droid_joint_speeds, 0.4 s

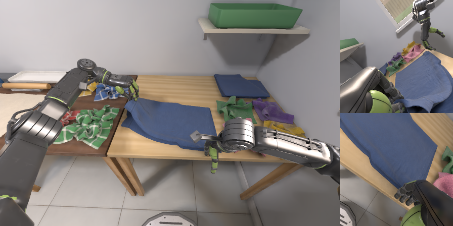R joints 61 48 -71 134 57 -98 79, 338 -143 820, -34 1 -94, 94 0 -34, 70, tips 15 4 124, 21 90 125, 4 89 125, -13 89 122, -28 92 108. L joints 72 32 -52 45 120 -90 -81, 584 185 917, -1 -42 -91, 1 91 -42, 0, tips 14 -35 125, 20 -49 125, 2 -47 126, -13 -47 122, -28 -49 110. Torso joints 336. Base. Head 2 45. Camera 104 3 1307, 71 3 -71, 4 -100 0

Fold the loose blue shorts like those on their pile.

[0.00, 0.00, 0.00, 0.00, 0.00, 0.00, 0.00, 0.27, 0.000, 0.000, 0.000, 0.000, 0.000, 0.000, 0.000, 0.000, 0.000, 0.000, 0.000, 0.000, 0.000, 0.000, 0.000, 0.00, 0.01, 0.01, 0.04, 0.00, 0.01, 0.03, 1.00, 0.000, 0.000, 0.000, 0.000, 0.000, 0.000, 0.000, 0.000, 0.000, 0.000, 0.000, 0.000, 0.000, 0.000, 0.000, 0.000, 0.000, 0.000, 0.000, 0.00, 0.00]
